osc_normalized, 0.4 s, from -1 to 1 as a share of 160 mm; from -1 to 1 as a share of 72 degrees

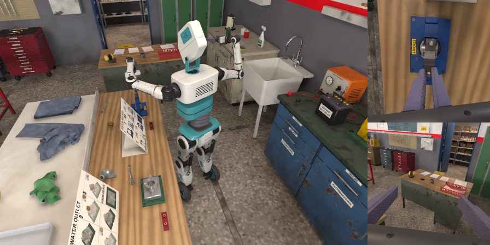R 390 -495 563, 98 8 -19, 7 -100 -6, 128. L 601 236 217, 0 0 -100, 23 97 0, 12. Base. Camera -1095 954 1235, 63 -46 -62, -61 -79 -2

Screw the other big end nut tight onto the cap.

[0.000, 0.000, 0.000, 0.000, 0.000, 0.000, -1.00, 0.002, -0.002, 0.050, 0.000, 0.000, 0.000, 0.59, 0.000, 0.000, 0.000]
